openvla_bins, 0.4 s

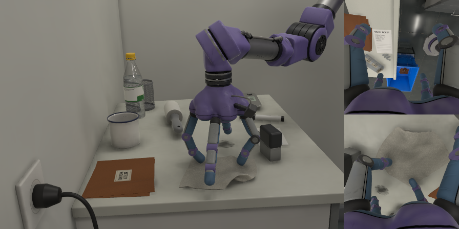R 115 102 902, 6 95 31, -96 -3 27, 74, tips 0 -48 179, 145 0 158, 0 46 178, -143 0 160. L 555 51 443, 6 95 32, -77 -16 62, 195, tips 0 110 179, 110 0 179, 0 -110 179, -110 0 179. Camera 408, -6 -95 -32

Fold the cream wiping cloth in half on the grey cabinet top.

121 125 140 127 126 127 113 128 128 128 128 128 128 128 130 128 128 128 129 128 128 128 128 128 128 255 128 128 128 128 128 128 128 128 128 128 128 128
